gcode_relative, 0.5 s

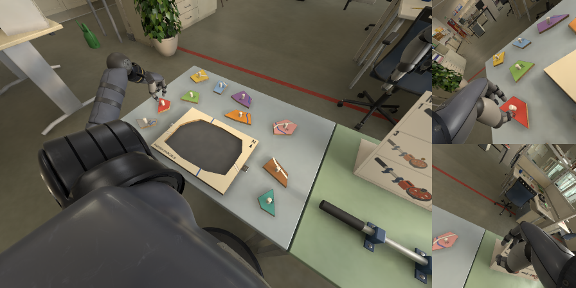R 611 13 331, 0 0 -100, 100 0 0, 12, tips 15 28 124, 16 66 126, 6 43 74, -10 40 66, -21 39 60. L 355 659 59, 0 0 -100, -97 -26 0, 12, tips 15 -28 125, 16 -66 126, 6 -43 74, -10 -40 66, -21 -39 59. Base. Head 45 55. Camera 101 51 561, 40 41 -82, 71 -70 0

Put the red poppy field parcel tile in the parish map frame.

T1 G91 G1 X0.0 Y0.0 Z0.0 A0.0 B0.0 C0.0 S12.0
T2 G91 G1 X1.0 Y1.5 Z-28.2 A0.0 B0.0 C0.0 S2.1
T2 M100 (thumb) -0.1 -6.0 0.0
T2 M100 (index) 0.1 7.4 0.1
